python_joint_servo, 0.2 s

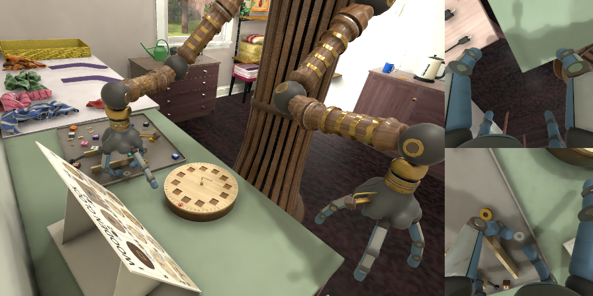R joints 43 37 -61 79 32 -98 23, 718 -310 19, 0 0 -100, 99 -10 0, 34, tips 0 -27 163, 146 0 157, 0 27 163, -147 0 157. L joints -30 45 78 98 -45 -104 33, 629 438 106, 0 0 -100, 0 -100 0, 195, tips 0 110 179, 110 0 179, 0 -110 179, -110 0 179. Torso joints 432. Base. Camera 1187 284 603, -76 -37 -54, -50 86 10
right.servo_j([0.757, 0.645, -1.072, 1.385, 0.562, -1.706, 0.401])
right.gripper.move(0.034)
right.move_thumb(0.000, -0.027, 0.163)
right.move_index(0.146, 0.000, 0.157)
right.move_middle(0.000, 0.027, 0.163)
right.move_ring(-0.147, 0.000, 0.157)
left.servo_j([-0.530, 0.781, 1.360, 1.715, -0.789, -1.819, 0.578])
left.gripper.move(0.195)
left.move_thumb(0.000, 0.110, 0.179)
left.move_index(0.110, 0.000, 0.179)
left.move_middle(0.000, -0.110, 0.179)
left.move_ring(-0.110, 0.000, 0.179)
torso.move(0.432)
base.move(0.000, 0.000, 0.000)

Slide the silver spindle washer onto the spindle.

right.servo_j([0.755, 0.638, -1.073, 1.367, 0.553, -1.683, 0.394])
right.gripper.move(0.035)
right.move_ring(-0.146, 0.000, 0.157)
